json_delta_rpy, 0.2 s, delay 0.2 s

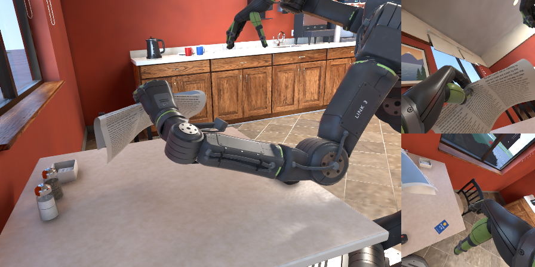R 423 56 346, 0 0 -100, 100 0 0, 96, tips 15 -12 123, 21 106 124, 4 106 125, -13 107 122, -28 104 102. L 553 406 237, 78 -56 -28, -23 17 -96, 0, tips 17 -45 122, 22 -57 126, 5 -54 124, -12 -51 121, -27 -52 109. Camera 108 993 393, 45 -83 -33, -89 -45 -6

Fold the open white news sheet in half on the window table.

{"right": {"position": {"x": 0.0, "y": 0.0, "z": -0.5}}}
